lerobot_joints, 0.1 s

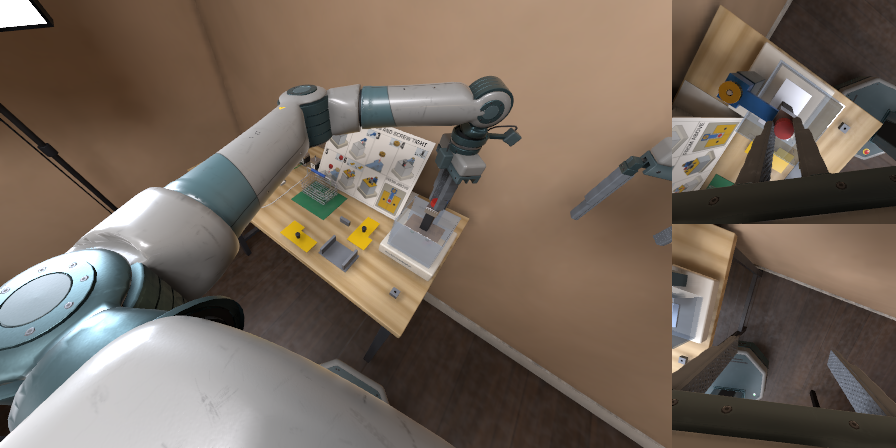R joints 83 45 -62 90 -95 113 -137, 648 -337 316, 0 0 -100, 0 -100 0, 128. L joints 88 13 -83 85 87 -96 13, 639 -4 232, 0 0 -100, -85 -52 0, 26. Torso joints 733. Base. Head 28 51. Camera 125 34 672, 55 30 -78, 47 -88 0
{"right_j1.pos": 83.4, "right_j2.pos": 45.1, "right_j3.pos": -61.7, "right_j4.pos": 90.3, "right_j5.pos": -95.1, "right_j6.pos": 113.4, "right_j7.pos": -137.1, "right_grip.pos": 100, "left_j1.pos": 87.8, "left_j2.pos": 13.1, "left_j3.pos": -82.6, "left_j4.pos": 85.0, "left_j5.pos": 86.8, "left_j6.pos": -96.3, "left_j7.pos": 13.1, "left_grip.pos": 21, "t1.pos": 733.1, "forward.pos": 0.0, "left.pos": 0.0, "turn_left.pos": 0.0, "pan.pos": 28.2, "tilt.pos": 50.8}

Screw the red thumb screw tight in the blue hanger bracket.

{"right_j1.pos": 83.3, "right_j2.pos": 45.1, "right_j3.pos": -61.7, "right_j4.pos": 90.3, "right_j5.pos": -95.1, "right_j6.pos": 113.4, "right_j7.pos": -137.1, "right_grip.pos": 100, "left_j1.pos": 88.1, "left_j2.pos": 13.0, "left_j3.pos": -82.9, "left_j4.pos": 84.7, "left_j5.pos": 87.2, "left_j6.pos": -96.3, "left_j7.pos": -19.9, "left_grip.pos": 0, "t1.pos": 732.8, "forward.pos": 0.1, "left.pos": 0.0, "turn_left.pos": 0.0, "pan.pos": 28.2, "tilt.pos": 50.8}
